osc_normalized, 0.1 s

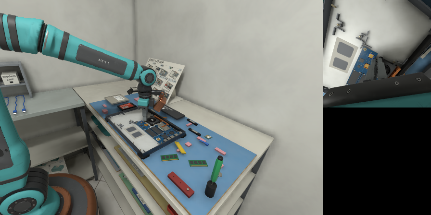R 595 24 44, 0 0 -100, 60 80 0, 5. Camera 328 -593 431, 46 78 -43, 87 -49 5

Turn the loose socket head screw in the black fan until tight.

[0.000, 0.000, 0.000, -0.002, 0.001, -0.320, 0.99]
